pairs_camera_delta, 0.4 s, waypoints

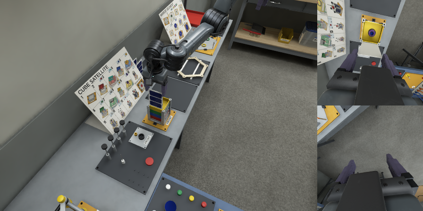R 788 -765 1420, -1 65 76, 71 -53 46, 94. L -14 -71 852, 0 63 78, 91 33 -27, 73. Base. Camera 862, 0 -65 -76

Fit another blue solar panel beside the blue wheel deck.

R: position x=+0 y=+0 z=+0 | L: position x=-1 y=+8 z=+5 rotation rx=+0.1 ry=+1.0 rz=-0.2 grip=-10 | base forward=+0 left=+0 turn_left=+0.0
